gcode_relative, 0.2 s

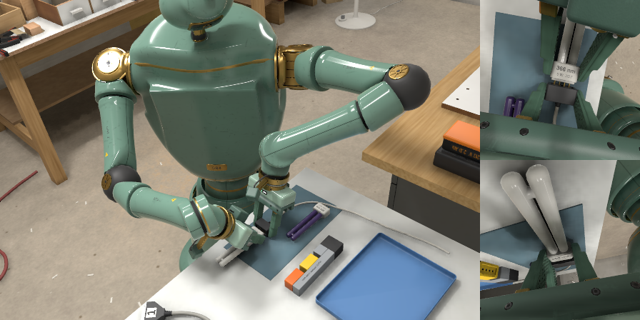R 439 133 824, -48 42 -77, -66 -75 0, 36. L 408 160 818, 20 -18 -96, -66 -75 0, 42. Camera 1162 264 1655, -76 -15 -63, -11 99 -9

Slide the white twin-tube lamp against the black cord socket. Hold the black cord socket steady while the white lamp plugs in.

T1 G91 G1 X-4.4 Y3.1 Z-0.6 A0.0 B0.0 C0.0 S0.0
T2 G91 G1 X0.0 Y0.0 Z0.0 A0.0 B0.0 C0.0 S31.4
